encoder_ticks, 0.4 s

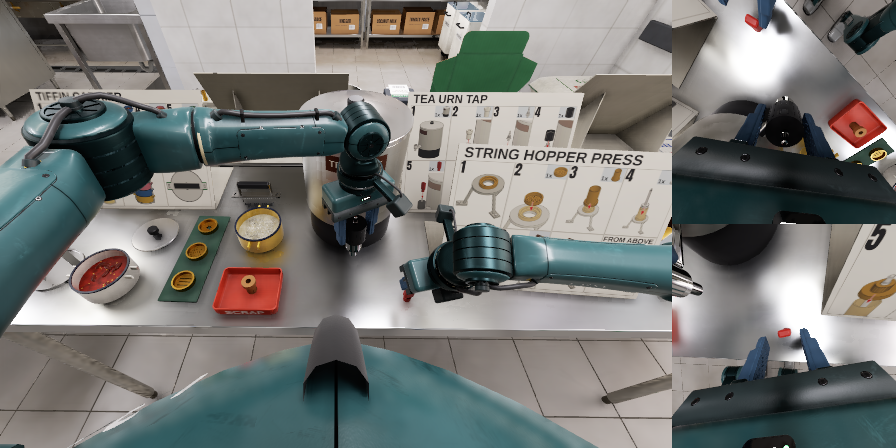R joints 64 52 -90 131 -137 76 70, 385 -155 90, 37 9 -92, 22 -98 0, 44. L joints 87 7 -96 82 88 -83 101, 455 -36 151, 0 0 -100, -44 90 0, 50. Torso joints 413. Base. Head 0 48. Camera 108 0 559, 67 0 -74, 0 -100 0
2780,2645,1019,3533,494,2913,2850,44,3043,2129,959,2981,3054,1098,3199,50,413,0,0,2048,2048,2595

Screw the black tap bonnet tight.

2780,2645,1019,3533,494,2913,2850,44,3039,2131,964,2983,3049,1094,3319,50,413,0,0,2048,2048,2593
